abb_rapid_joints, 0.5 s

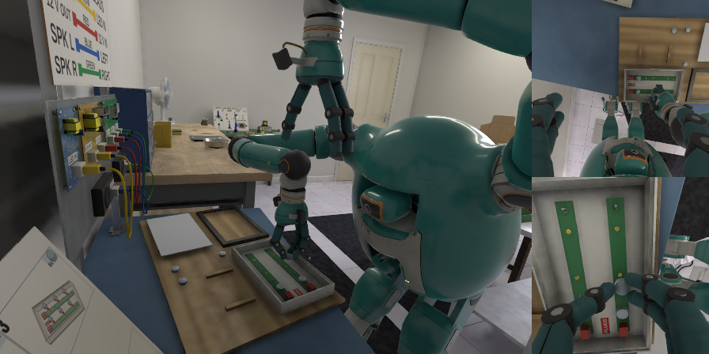R joints 91 56 -64 133 84 -95 -86, 349 -104 60, -2 0 -100, -100 -3 2, 11, tips 0 -15 146, 12 13 147, -12 15 146. L joints 145 51 -75 89 -57 106 -15, 437 45 381, 0 0 -100, 0 -100 0, 126, tips 0 75 145, 12 -74 147, -12 -74 147. Torso joints 390. Base. Camera 732 414 445, -48 -83 -28, -87 48 7
T_ROB_R: MoveAbsJ [91.4,55.7,-63.7,132.7,83.5,-94.6,-85.7], vmax, fine, tool0;
T_ROB_R: g_MoveTo 11.4;
T_ROB_R: Set_thumb [0.0,-14.7,145.8];
T_ROB_R: Set_index [11.5,13.0,147.0];
T_ROB_R: Set_middle [-11.5,14.7,146.4];
T_ROB_L: MoveAbsJ [144.9,51.1,-74.6,88.6,-57.4,105.7,-14.7], vmax, fine, tool0;
T_ROB_L: g_MoveTo 126.1;
T_ROB_L: Set_thumb [0.0,75.1,145.4];
T_ROB_L: Set_index [11.5,-74.0,146.6];
T_ROB_L: Set_middle [-11.5,-74.0,146.6];
Set_torso [389.6];
Set_base [0.0,0.0,0.0];

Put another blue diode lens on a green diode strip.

T_ROB_R: MoveAbsJ [88.7,55.3,-65.5,129.9,81.6,-93.0,-88.6], vmax, fine, tool0;
T_ROB_R: g_MoveTo 9.1;
T_ROB_R: Set_thumb [0.0,-13.4,145.4];
T_ROB_R: Set_index [11.5,11.3,146.0];
T_ROB_R: Set_middle [-11.5,14.2,146.4];
